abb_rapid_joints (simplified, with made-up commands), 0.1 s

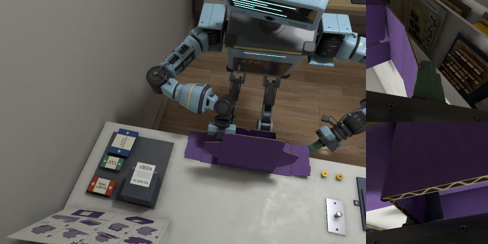R joints 108 37 -87 118 -133 84 -99, 541 -121 840, 54 3 -84, -3 100 1, 3. L joints 124 78 -118 125 -82 20 -137, 462 241 829, 41 -66 -62, -1 68 -73, 0. Torso joints 349. Base. Camera 1036 -84 1812, -52 -19 -83, -24 97 -7
T_ROB_R: MoveAbsJ [108.1,36.5,-87.0,117.6,-133.5,84.0,-99.4], v10, fine, tool0;
T_ROB_R: g_MoveTo 2.6;
T_ROB_L: MoveAbsJ [124.3,78.5,-117.6,124.6,-81.6,20.1,-137.4], v10, fine, tool0;
T_ROB_L: g_MoveTo 0.0;
Set_torso [349.1];
Set_base [0.0,0.0,0.0];

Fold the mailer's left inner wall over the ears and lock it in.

T_ROB_R: MoveAbsJ [106.9,36.6,-87.7,117.0,-135.0,82.4,-99.2], v80, fine, tool0;
T_ROB_R: g_MoveTo 0.0;
T_ROB_L: MoveAbsJ [128.0,77.0,-114.2,125.3,-79.8,27.1,-133.4], v200, fine, tool0;
T_ROB_L: g_MoveTo 0.4;
Set_base [0.0,-0.1,0.0];
